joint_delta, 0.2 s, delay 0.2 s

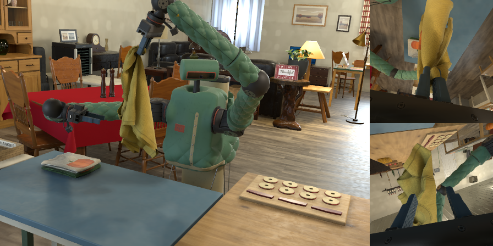R joints 87 50 -71 95 163 -70 -69, 751 -138 312, -35 92 -15, -94 -35 1, 54. L joints 125 27 -79 68 129 -104 -32, 761 67 619, 0 -42 -91, 100 -1 0, 7. Torso joints 473. Base. Camera 2071 892 746, -87 -41 -25, -44 90 6

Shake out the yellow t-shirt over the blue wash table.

R498500500501499501499500 L497502503504498501502499 T540
